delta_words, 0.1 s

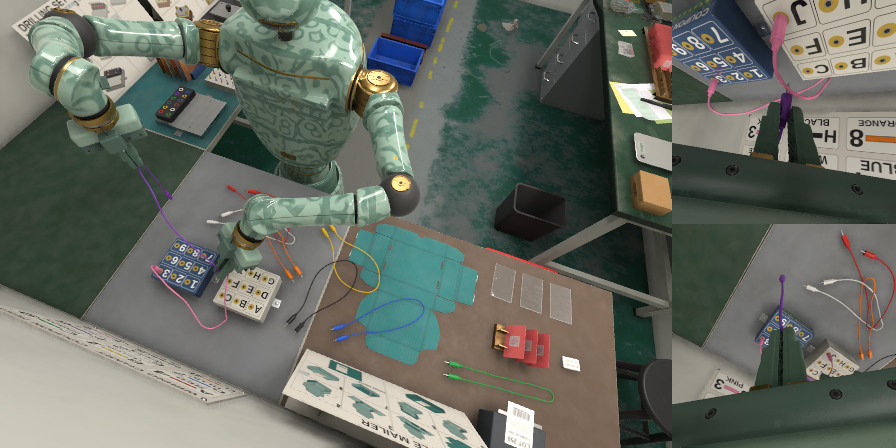R -403 561 424, -1 100 0, 87 1 49, 1. L -235 738 237, -56 74 -38, 56 0 -83, 10. Base. Camera 875, 5 89 45, 100 -6 0

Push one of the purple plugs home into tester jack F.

R left 18 down 53 tipaway 0 close 1 L down 25 near 1 tipaway 0 close 10
